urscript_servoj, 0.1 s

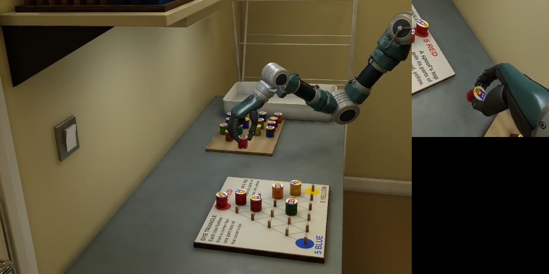R joints 7 31 26 104 19 -83 12, 488 -483 120, 4 -3 -100, 86 -50 5, 24, tips 15 27 124, 24 66 125, 6 67 125, -10 42 56, -22 42 51. Torso joints 791. Base. Camera 1589 512 708, -64 -68 -37, -72 69 -4
servoj([0.1236, 0.5411, 0.4455, 1.8123, 0.3377, -1.4444, 0.2044])
rq_move(190)
set_thumb([0.015, 0.027, 0.124])
set_index([0.024, 0.066, 0.125])
set_middle([0.006, 0.067, 0.125])
set_ring([-0.010, 0.042, 0.056])
set_little([-0.022, 0.042, 0.051])
set_torso([0.791])
set_base([0.000, 0.000, 0.0000])

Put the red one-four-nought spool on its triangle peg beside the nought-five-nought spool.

servoj([0.2466, 0.5091, 0.3210, 1.7460, 0.2939, -1.4422, 0.1975])
rq_move(229)
set_thumb([0.016, 0.040, 0.121])
set_index([0.023, 0.060, 0.123])
set_middle([0.005, 0.060, 0.123])
set_ring([-0.011, 0.042, 0.056])
set_little([-0.021, 0.041, 0.052])
